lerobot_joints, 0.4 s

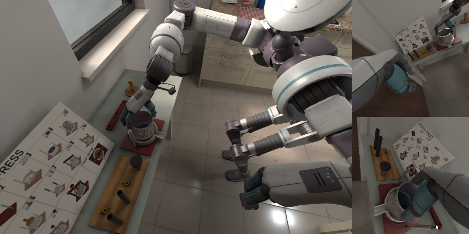R joints 134 19 -97 102 65 -62 58, 741 175 127, 2 -2 -100, 83 55 0, 104, tips 21 -3 153, 30 120 154, 6 121 155. L joints -19 67 102 131 97 -97 18, 386 543 331, 0 0 -100, -100 0 0, 28, tips 21 -34 153, 30 -82 155, 6 -82 154. Torso joints 286. Base. Camera 587 640 715, -1 -64 -77, -100 -2 2
{"right_j1.pos": 133.8, "right_j2.pos": 18.8, "right_j3.pos": -97.3, "right_j4.pos": 102.0, "right_j5.pos": 64.5, "right_j6.pos": -62.3, "right_j7.pos": 57.9, "right_grip.pos": 87, "right_thumb_x.pos": 21.3, "right_thumb_y.pos": -3.4, "right_thumb_z.pos": 153.0, "right_index_x.pos": 30.1, "right_index_y.pos": 120.3, "right_index_z.pos": 154.3, "right_middle_x.pos": 5.7, "right_middle_y.pos": 121.5, "right_middle_z.pos": 154.5, "left_j1.pos": -18.5, "left_j2.pos": 66.7, "left_j3.pos": 101.6, "left_j4.pos": 130.8, "left_j5.pos": 97.2, "left_j6.pos": -97.4, "left_j7.pos": 17.9, "left_grip.pos": 24, "left_thumb_x.pos": 21.5, "left_thumb_y.pos": -33.5, "left_thumb_z.pos": 152.9, "left_index_x.pos": 29.6, "left_index_y.pos": -81.9, "left_index_z.pos": 154.6, "left_middle_x.pos": 5.8, "left_middle_y.pos": -82.4, "left_middle_z.pos": 154.3, "t1.pos": 286.3, "forward.pos": 0.0, "left.pos": 0.0, "turn_left.pos": 0.0}

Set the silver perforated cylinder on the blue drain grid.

{"right_j1.pos": 133.5, "right_j2.pos": 18.8, "right_j3.pos": -97.4, "right_j4.pos": 101.7, "right_j5.pos": 64.2, "right_j6.pos": -62.1, "right_j7.pos": 57.8, "right_grip.pos": 75, "right_thumb_x.pos": 22.9, "right_thumb_y.pos": 16.5, "right_thumb_z.pos": 154.1, "right_index_x.pos": 29.0, "right_index_y.pos": 105.9, "right_index_z.pos": 156.1, "right_middle_x.pos": 6.0, "right_middle_y.pos": 114.9, "right_middle_z.pos": 155.3, "left_j1.pos": -18.5, "left_j2.pos": 66.7, "left_j3.pos": 101.6, "left_j4.pos": 130.8, "left_j5.pos": 97.2, "left_j6.pos": -97.4, "left_j7.pos": 17.9, "left_grip.pos": 24, "left_thumb_x.pos": 21.7, "left_thumb_y.pos": -34.2, "left_thumb_z.pos": 153.1, "left_index_x.pos": 29.6, "left_index_y.pos": -82.1, "left_index_z.pos": 154.6, "left_middle_x.pos": 6.0, "left_middle_y.pos": -81.9, "left_middle_z.pos": 154.1, "t1.pos": 286.3, "forward.pos": 0.0, "left.pos": -0.1, "turn_left.pos": 0.0}
